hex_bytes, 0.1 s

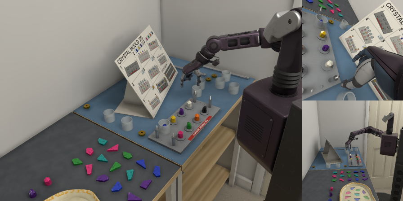R 135 656 1064, 0 100 -1, -100 0 -7, 39, tips 13 4 104, 12 75 106, 5 36 62, -8 34 55, -18 32 50. Base. Camera 759, -3 57 82, 100 6 0

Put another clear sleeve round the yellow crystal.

72776B8368077F283585B800800800800800800800800800800800800800800800800800800
